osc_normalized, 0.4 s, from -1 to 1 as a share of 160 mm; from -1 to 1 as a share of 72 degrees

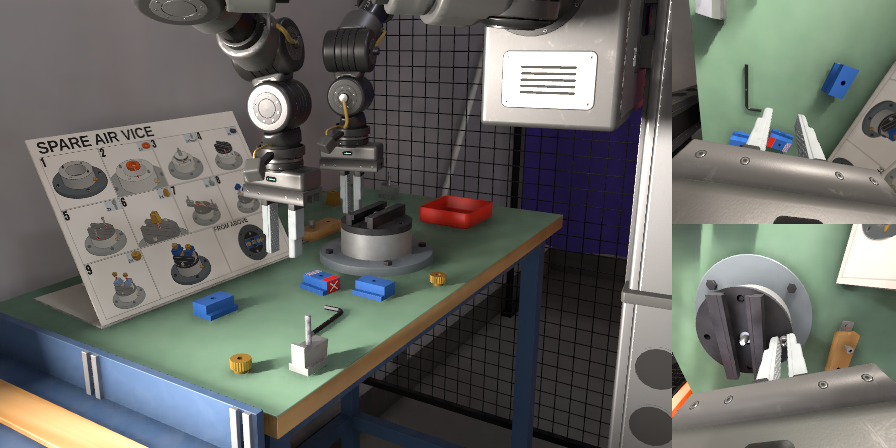R 439 -37 91, 0 -1 -100, 99 16 0, 11. L 396 270 107, 1 0 -100, 99 -10 1, 32. Base. Camera -156 1120 427, 46 -84 -27, -88 -47 -2

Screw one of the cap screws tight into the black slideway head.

[-0.002, -0.002, -0.002, 0.000, 0.000, -0.642, 1.00, 0.000, 0.000, 0.000, 0.000, 0.000, 0.000, 0.41, 0.000, 0.000, 0.000]
